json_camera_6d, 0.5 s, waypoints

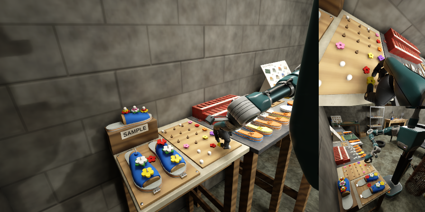R 263 167 625, 11 94 32, -9 -31 95, 10, tips 18 28 107, 18 63 108, 6 44 66, -10 40 59, -21 40 53. Base. Camera 419, -10 -94 -32
{"arm": {"position": [0.263, 0.167, 0.625], "rotation": [-0.990, 0.129, -0.050, -0.088, -0.312, 0.946], "gripper": 0.010, "thumb": [0.018, 0.028, 0.107], "index": [0.018, 0.063, 0.108], "middle": [0.006, 0.044, 0.066], "ring": [-0.010, 0.040, 0.059], "little": [-0.021, 0.040, 0.053]}, "base": [0.000, 0.000, 0.000]}

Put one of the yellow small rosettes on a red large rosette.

{"arm": {"position": [0.152, 0.120, 0.607], "rotation": [-0.984, 0.143, -0.102, -0.142, -0.303, 0.942], "gripper": 0.000, "thumb": [0.017, 0.031, 0.105], "index": [0.019, 0.059, 0.106], "middle": [0.007, 0.045, 0.064], "ring": [-0.010, 0.042, 0.058], "little": [-0.021, 0.041, 0.053]}, "base": [0.000, 0.000, 0.000]}
